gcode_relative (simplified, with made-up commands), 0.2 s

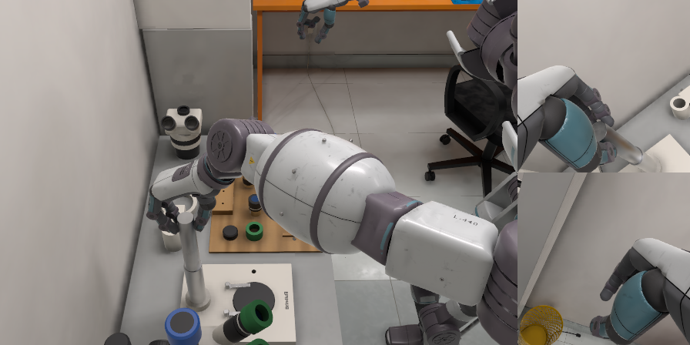R 441 -599 1054, 18 -3 -98, 97 -17 18, 15, tips 22 33 154, 23 83 155, 9 55 93. L 751 245 1149, 0 1 -100, -99 15 0, 22, tips 22 -35 153, 34 -78 155, 8 -78 154. Base. Camera 618 868 1893, 0 -71 -70, -100 1 0

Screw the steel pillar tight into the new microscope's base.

T1 G91 G1 X0.0 Y0.0 Z0.0 A0.0 B0.0 C0.0 S15.0
T2 G91 G1 X0.2 Y-0.4 Z0.0 A0.3 B0.0 C-14.2 S7.3
